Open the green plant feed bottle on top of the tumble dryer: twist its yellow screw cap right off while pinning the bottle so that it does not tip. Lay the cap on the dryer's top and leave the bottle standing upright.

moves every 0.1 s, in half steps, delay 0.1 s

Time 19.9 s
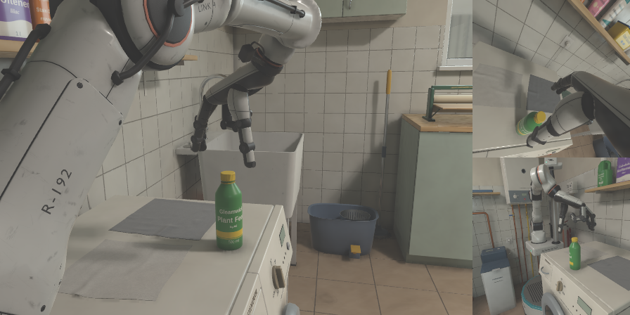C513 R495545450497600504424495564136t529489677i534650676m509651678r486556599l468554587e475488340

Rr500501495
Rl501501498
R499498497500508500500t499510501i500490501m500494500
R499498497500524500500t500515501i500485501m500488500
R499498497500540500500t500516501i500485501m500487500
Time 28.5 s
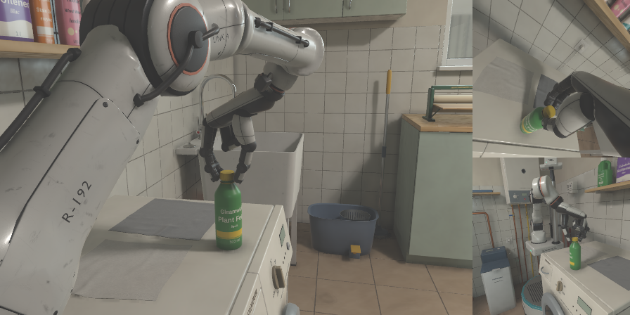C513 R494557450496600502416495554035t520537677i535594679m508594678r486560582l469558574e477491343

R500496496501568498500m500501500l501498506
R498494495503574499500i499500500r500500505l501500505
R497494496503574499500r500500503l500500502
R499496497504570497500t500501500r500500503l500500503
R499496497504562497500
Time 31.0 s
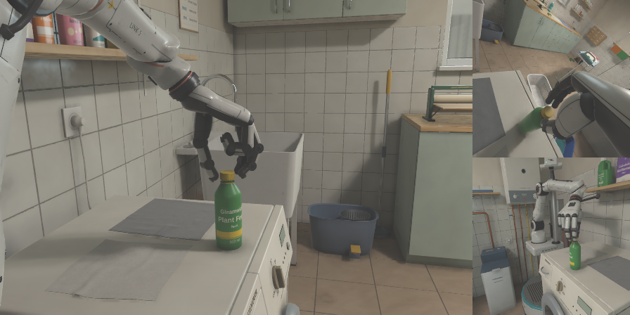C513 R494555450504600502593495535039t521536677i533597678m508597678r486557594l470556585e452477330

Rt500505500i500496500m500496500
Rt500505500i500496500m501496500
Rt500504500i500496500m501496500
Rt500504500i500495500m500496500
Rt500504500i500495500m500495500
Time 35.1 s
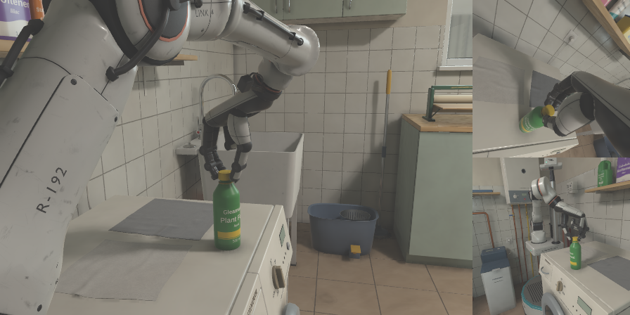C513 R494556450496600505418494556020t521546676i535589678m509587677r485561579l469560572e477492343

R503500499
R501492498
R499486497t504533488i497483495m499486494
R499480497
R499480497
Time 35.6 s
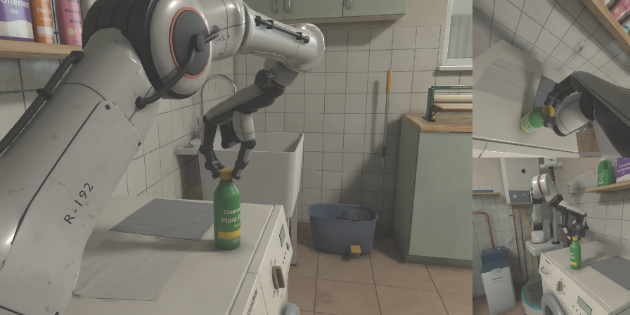C513 R495554450496600503412495547020t521547676i535589678m509587677r485561579l469560572e479495347

R501480498
R499478497
R499484497
R499492497
hold
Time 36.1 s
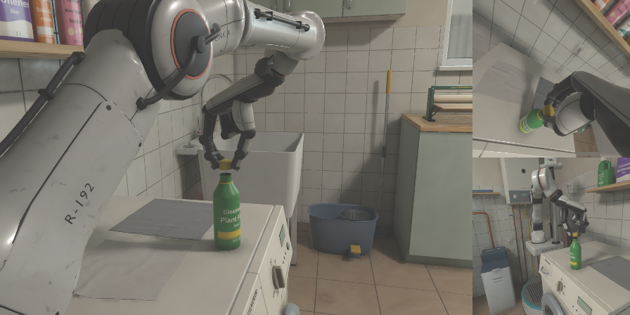C513 R495550450496600502412495547020t521547676i535589678m509587677r485561579l469560572e479495347

hold
R492492476500504500500
R480486455500510500500
R475486441502518501500
R473494440500528500500
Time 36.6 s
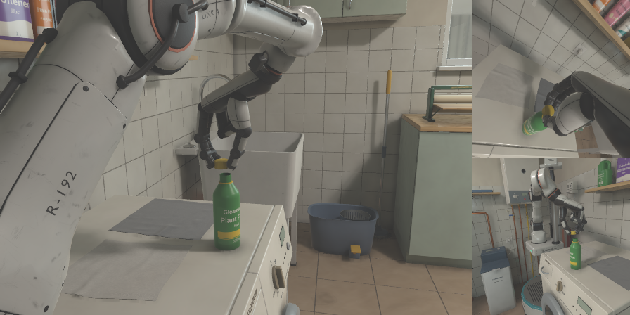C513 R491548443496600503416495554020t521547676i535589678m509587677r485561579l469560572e474485337

R476504444500534500500
R478510449500536500500
R482518454500538500500
R484522459500538500500
R483528465500538500500
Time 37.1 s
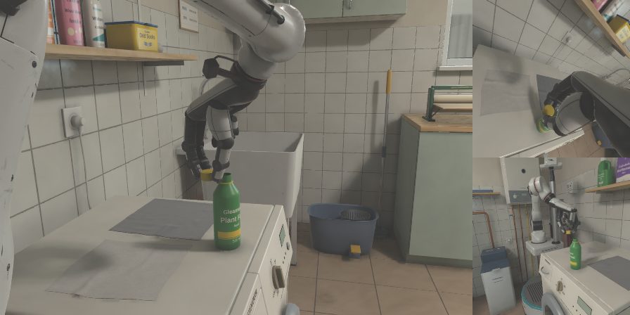C513 R486552430497600504440495580020t521547676i535589678m509587677r485561579l469560572e462473315

R486534469500538500500
R488544470501538498500
R489554472501536498500
R487572476501534498500
R490588480501528498500i496482494
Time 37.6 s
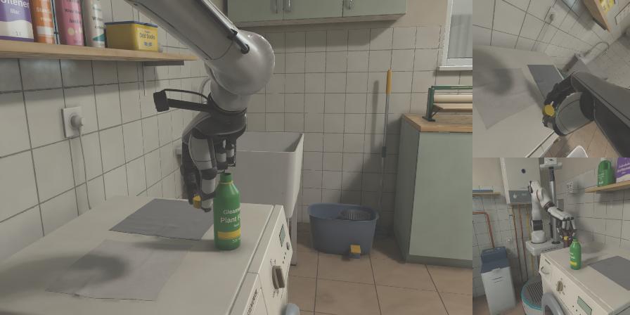C513 R482566423498600504472495596020t521547676i535589678m509587677r485561579l469560572e454469302

R494598486501518498500
R497602492
R497590496
R499570497
R500546500
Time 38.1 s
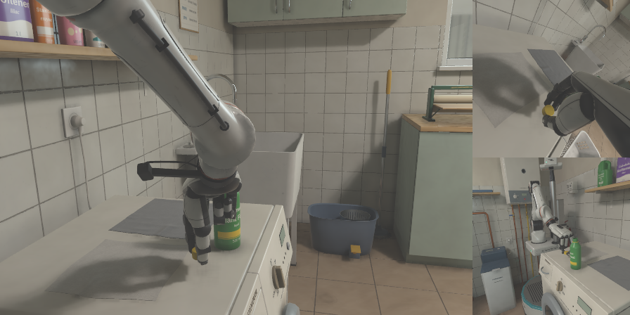C513 R481591421499600504479496598020t521547676i535589678m509587677r485561579l469560572e457471309

R500526500
R501514498
R499508497
hold
hold
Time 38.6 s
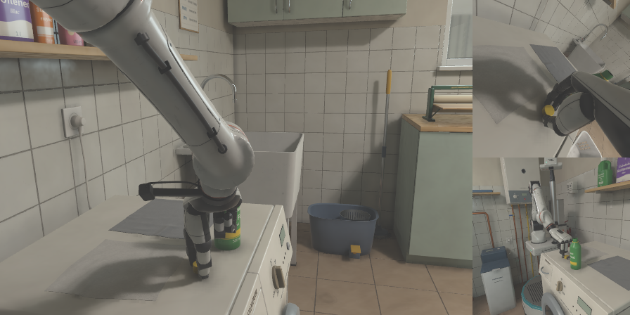C513 R481595421499600505479495598020t521547676i535589678m509587677r485561579l469560572e458471311

R500500500t504529490i497483495m499487495
R500496500t502513496i498492498m500494498
Rt499500500i500501500m501500500
R499496497t500499500m500501500
Rt500499500i500502500m500502500
Rt500499500i500502500m500502500
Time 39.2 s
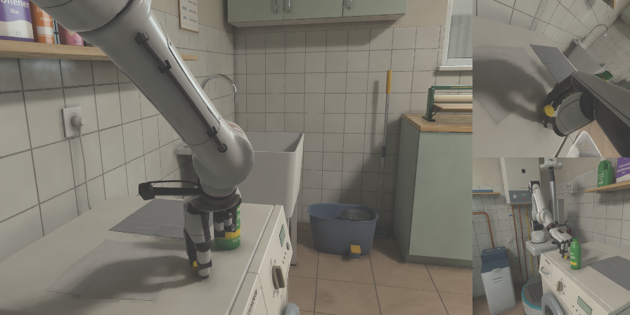C513 R481594421499600505479495598024t521544676i535591678m509589678r485561579l469560572e457471311

Rt500497500i500504500m500504500
R501496498t500489500i499509499m500511500r500498506l501497504
R501484498t501485500i499513499m500515500r500498505l500498504
R499468497t501482500i499516500m500517500r500497510l500498506
R497446492504500500500t501482500i500516500m500517500l501499503
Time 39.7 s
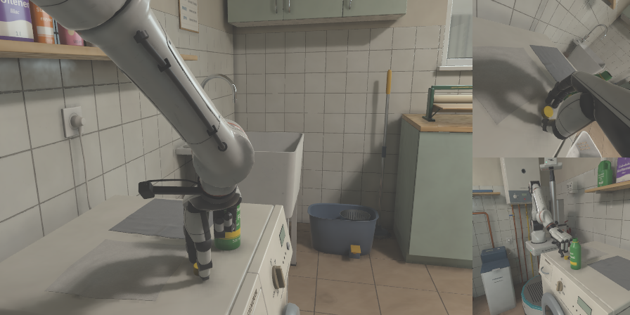C513 R481592421499600505479495598049t521532676i534602678m509603678r485559584l469557576e457471309

R494428484508500497500t500486500i500512500r500500505l502497505
R492414472518500495500t500492500r500500503l502498504
R489410464527500495500r500500503l501499505
R486412455530500492500l500500502
R485416453530500492500r500500502l500500502
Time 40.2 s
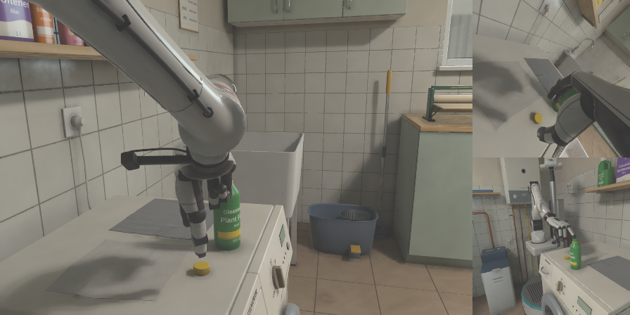C513 R479571415503598521479480596080t521516676i534617678m509617678r486557592l470555583e445469285

R484424450523500493500l500501501
R485436453515500496500
R489452464507500499500
R492466474502498501500
R495482487
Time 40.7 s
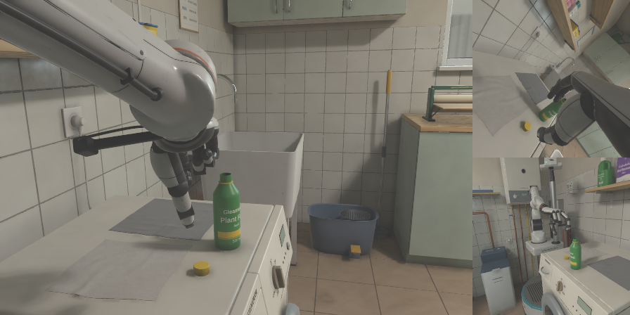C513 R476553405508592538478464591080t521516676i534617678m509617678r486557594l469556584e433473266

R498494495
hold
R501500498500500500500
hold
hold
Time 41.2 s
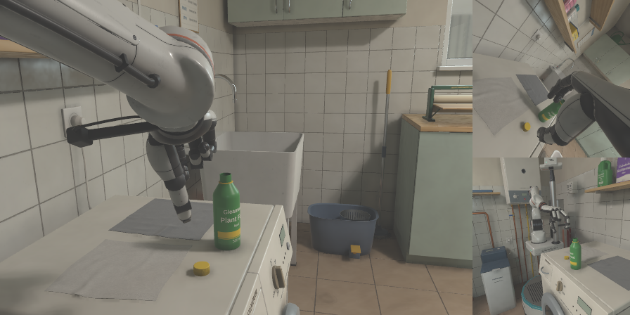C513 R475552404507592538478465591080t521516676i534617678m509617678r486557594l469556584e433474265

R501498498
hold
hold
hold
hold
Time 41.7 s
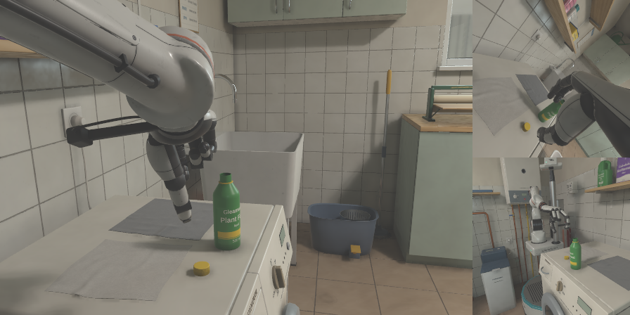C513 R475552404507592538478465591080t521516676i534617678m509617678r486557594l469556584e433474265

hold
hold
hold
hold
hold
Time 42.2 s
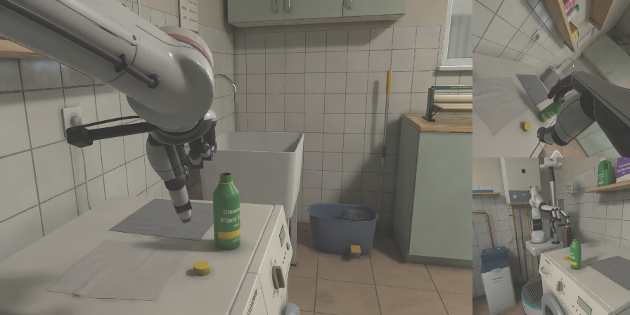C513 R475552404507592538478465591080t521516676i534617678m509617678r486557594l469556584e433474265

done
